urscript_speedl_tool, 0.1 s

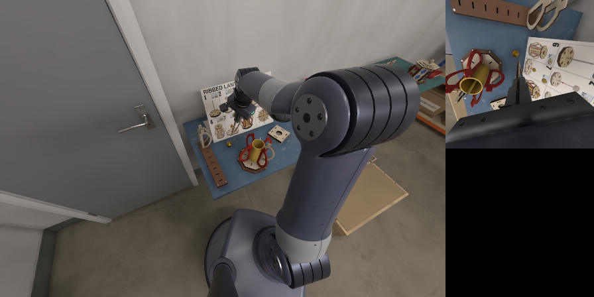R 67 488 487, -6 98 21, -74 -18 65, 4. Base. Camera 716, 0 83 56, 100 0 0

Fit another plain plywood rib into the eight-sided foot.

speedl(in_tool([-0.203, -0.171, 0.010, 0.20, 0.21, -0.69]), a=5)
rq_move(255)
set_base([0.000, 0.000, 0.00])
